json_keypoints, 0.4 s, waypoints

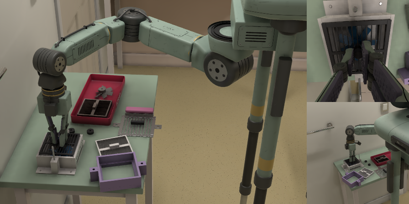R 713 140 805, -1 7 -100, -100 4 2, 12. Base. Camera 328 1284 1690, 8 -84 -54, -100 -9 0
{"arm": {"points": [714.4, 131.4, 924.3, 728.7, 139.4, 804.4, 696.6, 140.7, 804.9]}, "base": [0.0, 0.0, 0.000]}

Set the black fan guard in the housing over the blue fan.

{"arm": {"points": [714.9, 129.4, 915.8, 726.8, 139.2, 796.0, 699.1, 140.4, 796.5]}}
